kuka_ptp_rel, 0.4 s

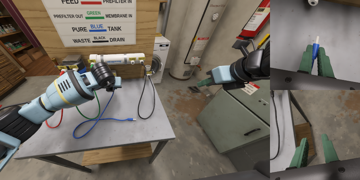R joints 149 78 -97 133 -101 81 57, 470 -335 203, 57 0 -82, 0 -100 0, 28. L joints 102 21 -68 94 -138 88 59, 641 68 76, 57 -5 -82, -9 -100 0, 12. Torso joints 356. Base. Head -7 43. Camera 214 -10 442, 73 -9 -68, -12 -99 0

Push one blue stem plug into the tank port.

L: PTP_REL {A1 2.17, A2 -3.46, A3 0.66, A4 -12.48, A5 0.09, A6 -3.79, A7 -3.94}
L: GRIP(0.0)
